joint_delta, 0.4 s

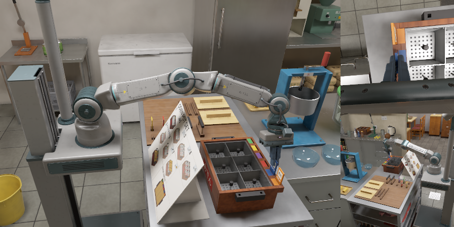R joints 6 69 -35 38 18 71 67, 741 -272 161, 0 -30 -96, -100 2 -1, 3. Torso joints 605. Base. Camera 228 -1004 859, 13 84 -52, 99 -15 1

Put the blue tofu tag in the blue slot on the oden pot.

R500507502503501491502497 B500500500
